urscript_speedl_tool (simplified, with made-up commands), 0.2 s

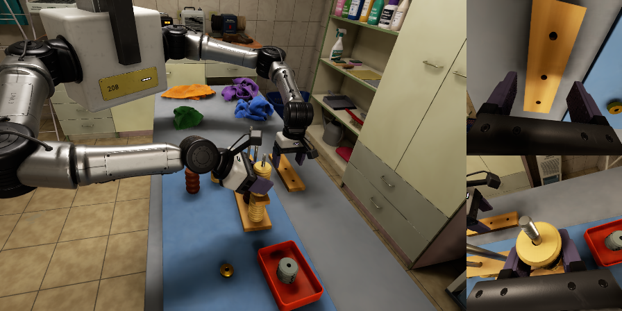R 89 395 459, 86 50 15, 17 0 -99, 41. L 209 502 685, 0 100 0, -97 0 -22, 74. Camera 553, 3 58 81, 100 -5 0

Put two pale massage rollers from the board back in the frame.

right: speedl(in_tool([0.000, 0.000, 0.000, 0.00, 0.00, 0.00]), a=5)
right: rq_move(115)
left: speedl(in_tool([0.000, 0.000, 0.000, 0.00, 0.00, 0.00]), a=5)
left: rq_move(53)
